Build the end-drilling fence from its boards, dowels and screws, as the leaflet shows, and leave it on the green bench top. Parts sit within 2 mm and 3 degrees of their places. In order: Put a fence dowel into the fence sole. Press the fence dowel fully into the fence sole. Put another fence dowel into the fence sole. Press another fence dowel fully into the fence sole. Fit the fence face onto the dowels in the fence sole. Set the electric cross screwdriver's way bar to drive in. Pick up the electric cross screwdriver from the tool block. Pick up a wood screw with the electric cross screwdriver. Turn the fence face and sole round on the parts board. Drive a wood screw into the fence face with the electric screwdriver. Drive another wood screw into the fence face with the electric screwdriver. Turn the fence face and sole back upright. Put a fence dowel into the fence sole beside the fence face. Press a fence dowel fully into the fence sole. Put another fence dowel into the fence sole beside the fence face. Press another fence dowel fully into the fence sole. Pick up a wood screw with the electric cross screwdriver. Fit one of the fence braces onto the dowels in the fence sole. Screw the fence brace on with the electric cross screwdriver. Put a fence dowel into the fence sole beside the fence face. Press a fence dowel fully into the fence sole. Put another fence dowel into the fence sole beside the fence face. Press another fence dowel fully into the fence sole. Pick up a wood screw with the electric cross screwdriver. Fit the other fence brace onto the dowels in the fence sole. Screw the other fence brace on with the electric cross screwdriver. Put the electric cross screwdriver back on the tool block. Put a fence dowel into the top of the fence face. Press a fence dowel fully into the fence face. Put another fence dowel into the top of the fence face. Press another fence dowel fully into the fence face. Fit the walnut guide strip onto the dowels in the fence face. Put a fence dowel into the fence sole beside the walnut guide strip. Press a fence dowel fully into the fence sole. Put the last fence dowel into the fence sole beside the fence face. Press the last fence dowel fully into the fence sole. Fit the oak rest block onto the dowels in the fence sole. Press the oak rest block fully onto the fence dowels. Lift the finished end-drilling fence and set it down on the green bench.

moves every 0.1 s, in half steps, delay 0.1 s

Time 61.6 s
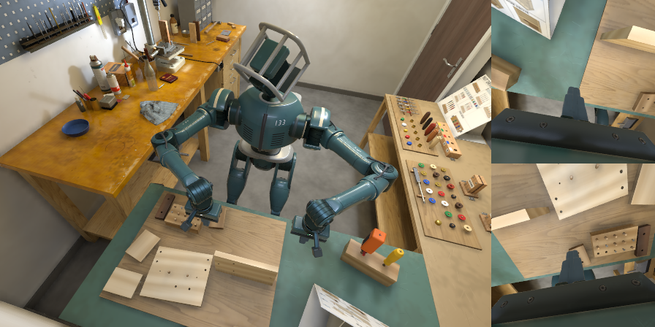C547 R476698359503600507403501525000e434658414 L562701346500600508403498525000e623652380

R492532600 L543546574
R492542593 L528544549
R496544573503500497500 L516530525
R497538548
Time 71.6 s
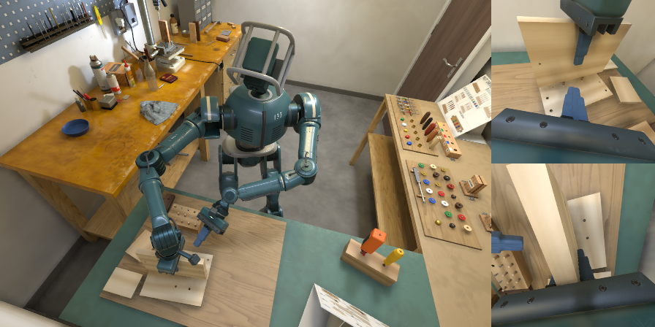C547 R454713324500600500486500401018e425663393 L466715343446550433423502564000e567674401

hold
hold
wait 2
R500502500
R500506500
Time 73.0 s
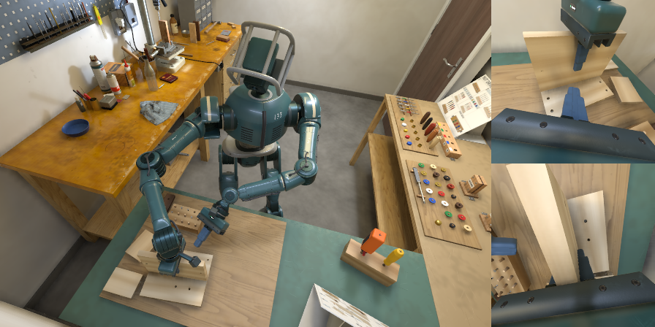C547 R454717324500600500486500401018e425665393 L466715343446550432423503564000e567674401

R500510500
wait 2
R500516500
R500522500
R500526500
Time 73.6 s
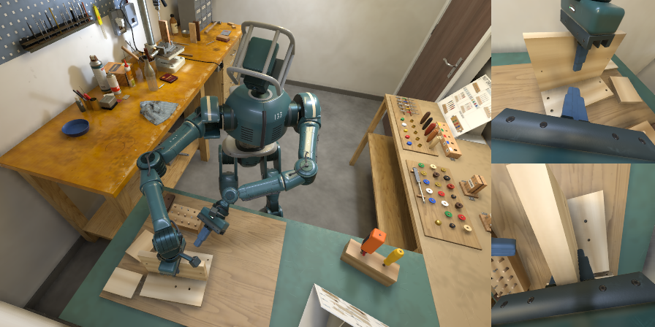C547 R454718324500600500486500401018e426665393 L466715343446550432423503564000e567674401

R500530500
hold
hold
hold
R500536500
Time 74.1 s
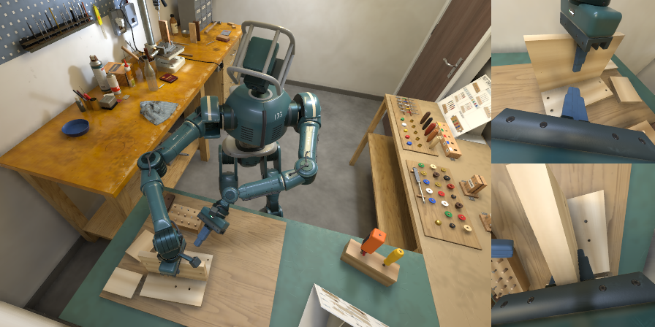C547 R454718324500600500486500401018e426665393 L466715343446550432423503564000e567674401

R500542500
R500542500
hold
hold
R499544502
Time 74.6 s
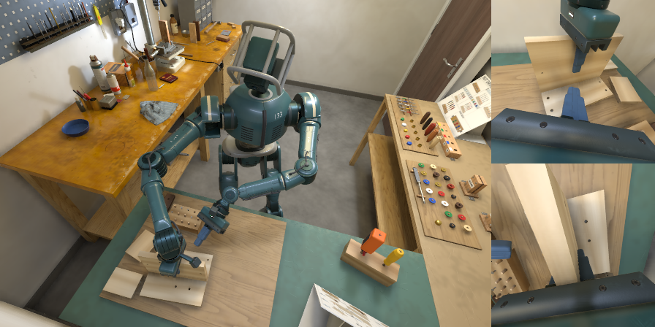C547 R454719324500600500486500401018e426666393 L467715343446549432423503564000e567674401

R499546502
R499552502
R499558502
R499560502
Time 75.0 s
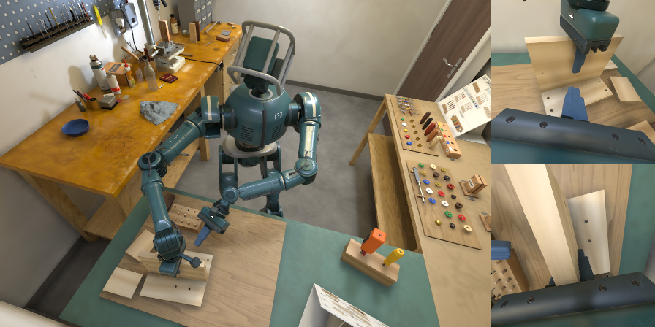C547 R454719324500600500486500401018e426666393 L467715344446549432423503564000e567674401

R499562502
hold
hold
R499564502
R499566502
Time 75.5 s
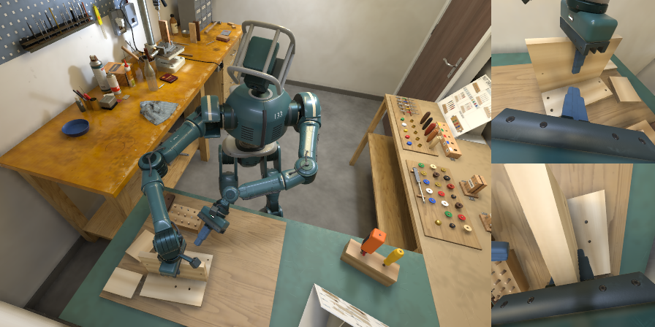C547 R454720324501600500486500401018e426666393 L467715344446549432423503564000e567674401

hold
hold
R499558502 L515496495503498499500
R499550502 L539486500505496498500
R499532502 L571478505508494497500
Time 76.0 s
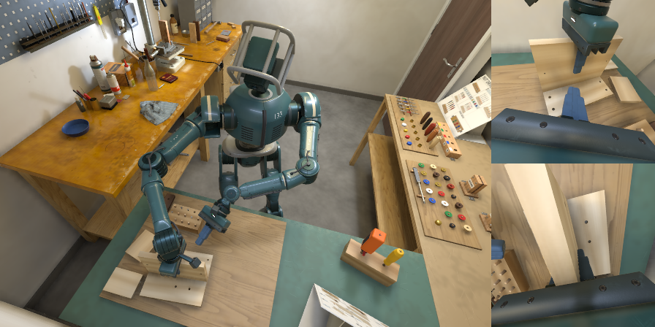C547 R454720324501600500486500401018e426666393 L469713344447550432422503563000e569674400

R500514500 L595476510511492493500e591460492
R500494500 L610478514511492493500e597460498
R500474500 L619482519511492493500e602464507
R500458500 L623486521513490494500e599466514
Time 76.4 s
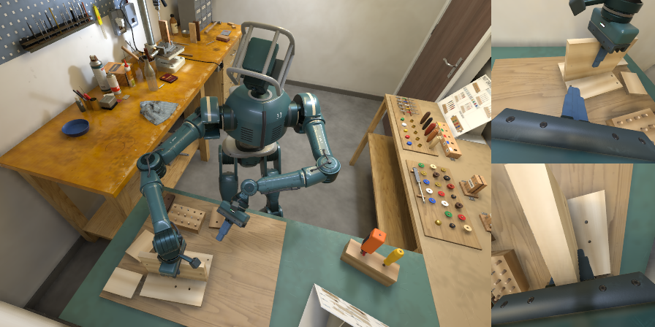C547 R454719323501600500486500401018e425666393 L490708346453557433419502559000e586667399

R502454501 L624490523514490492500e598472522
R502464501 L622492523512490492500e594470527
R505472504500504500500e500494500 L622496523512490492500e593472537
R521464512500514500500e501484498 L622496523512490492500e590472545
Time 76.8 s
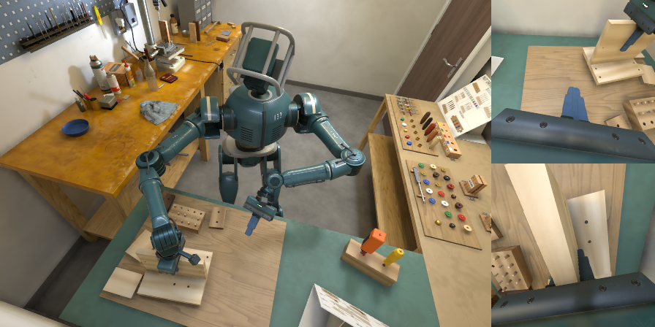C547 R454712324500600500486500401018e425663393 L516706351461565435415502553000e608660403

R539452521500528500500 L624496523512490492500e588476550
R560448533499540502500e500484500 L624498523512490492500e587476559
R574454543497550501500e503494499 L624500523513490494500e578482564
R580468548500556500500e506498496 L621502525514490492500e574486569
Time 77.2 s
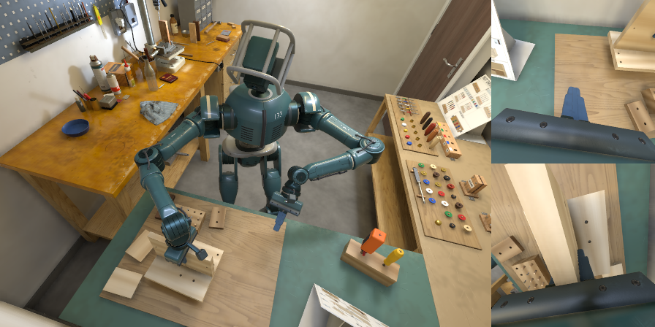C547 R464704329500600500462500407018e425660393 L542705356469572438412503547000e627655414

R580472548498558499500e511492493 L622498523512490492500e569484573
R582482550500558500500e517496489 L622502523512490492500e565488578
R582486548500558500500e520500486 L622502523511490493500
R584492549500558500500e528498483 L623502525511490493500
